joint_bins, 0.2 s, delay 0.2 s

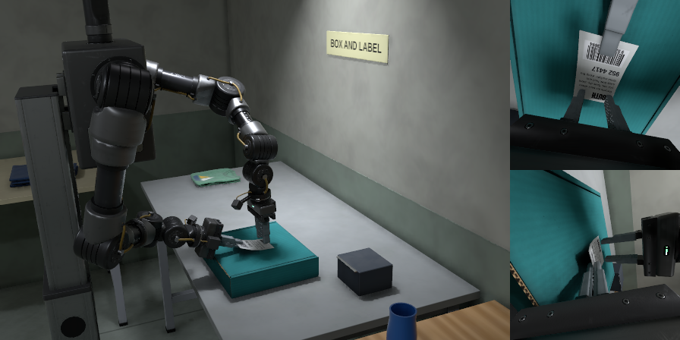R joints -17 -6 -52 87 50 -4 -95, 375 5 89, 93 4 -38, 38 2 93, 0. L joints 74 -4 -120 77 -58 -12 -4, 460 11 92, 4 0 -100, -5 100 0, 36. Torso joints 933. Base. Camera -38 -1381 781, 31 90 -30, 94 -34 -4

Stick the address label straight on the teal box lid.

128 128 128 128 128 128 128 0 126 127 127 125 129 128 126 85 128 128 128 128
